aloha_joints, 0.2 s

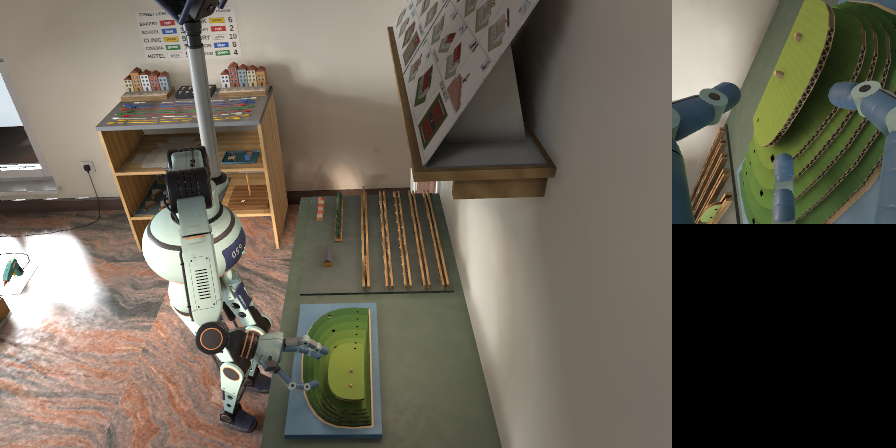R joints 57 64 77 94 65 41, 542 -442 942, 90 23 -36, -35 -7 -93, 76, tips 0 -45 146, 40 23 146, -40 23 146. Torso joints 320. Base. Camera 879 -1192 1909, -27 77 -57, 95 30 -6
[0.986, 1.108, 1.350, 1.638, 1.127, 0.717, 0.53, 0.000, -0.045, 0.146, 0.040, 0.023, 0.146, -0.040, 0.023, 0.146, 0.320, 0.000, 0.000, 0.000]

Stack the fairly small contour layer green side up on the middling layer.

[0.969, 1.043, 1.338, 1.532, 1.051, 0.837, 0.53, 0.000, -0.045, 0.146, 0.039, 0.023, 0.147, -0.040, 0.023, 0.146, 0.320, 0.000, 0.000, 0.000]
